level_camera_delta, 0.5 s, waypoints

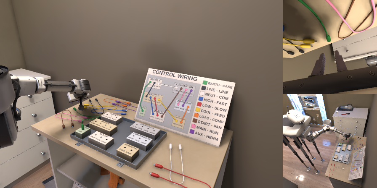R -397 497 1067, -47 64 61, -79 0 -61, 27. Base. Camera 560, 0 39 92, 100 -1 0

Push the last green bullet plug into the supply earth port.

R497550496499502500500 B500500500
